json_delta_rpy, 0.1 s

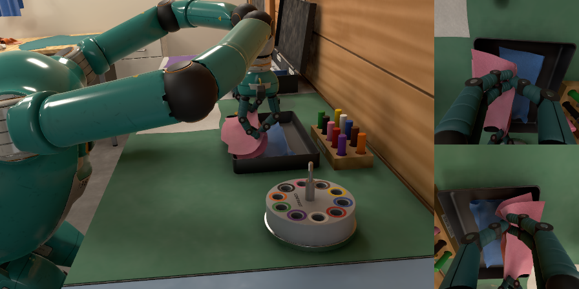R 569 -80 82, -1 0 -100, -100 8 1, 0, tips 0 -5 143, 12 7 145, -12 7 145. L 582 97 83, 1 0 -100, 100 -8 1, 0, tips 0 13 142, 12 2 141, -12 4 144. Base. Camera 395 -927 433, 8 91 -40, 99 -12 -7

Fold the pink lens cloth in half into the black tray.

{"right": {"position": {"x": 5.4, "y": -0.6, "z": -3.4}, "rotation": {"roll": 0.0, "pitch": 0.5, "yaw": -0.1}}, "left": {"position": {"x": 5.7, "y": 0.3, "z": -2.2}, "rotation": {"roll": 0.0, "pitch": 0.5, "yaw": -0.1}}}
